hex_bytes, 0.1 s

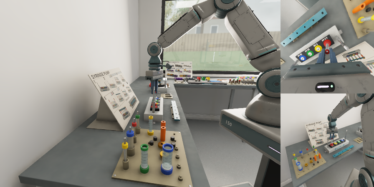R 78 188 727, 1 100 0, -61 0 -80, 14. Camera 338, 0 26 96, 100 1 0

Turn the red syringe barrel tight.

8007FF8007FA802A8FFFF
